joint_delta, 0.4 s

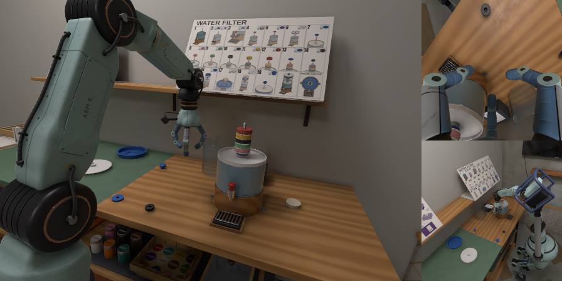R joints 7 8 97 1 65 -25, 441 -49 207, -1 0 -100, 95 31 -1, 61, tips 0 -44 146, 31 18 137, -30 18 136. Torso joints 165. Base. Camera -274 -387 484, 90 32 -29, 34 -94 5

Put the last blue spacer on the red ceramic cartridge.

R417475616484406596483t500510494i494497495m504497495 B500500500
